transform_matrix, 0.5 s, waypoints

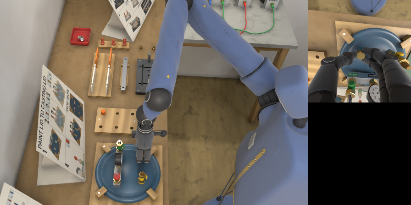R 572 27 79, 0 1 -100, -21 98 1, 12, tips 0 -17 176, 15 17 177, -15 17 178. Base. Camera 467 826 1389, 6 -63 -77, -98 -19 7
matrix: -0.978 -0.207 0.004 0.572 -0.207 0.978 0.006 0.027 -0.005 0.005 -1.000 0.079; gripper: 0.012; thumb: 0.000 -0.017 0.176; index: 0.015 0.017 0.177; middle: -0.015 0.017 0.178
base: 0.000 0.000 0.000

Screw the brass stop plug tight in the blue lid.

matrix: -0.935 0.354 0.004 0.571 0.354 0.935 0.005 0.028 -0.002 0.006 -1.000 0.079; gripper: 0.000; thumb: 0.000 0.010 0.162; index: 0.015 -0.001 0.169; middle: -0.015 -0.006 0.168
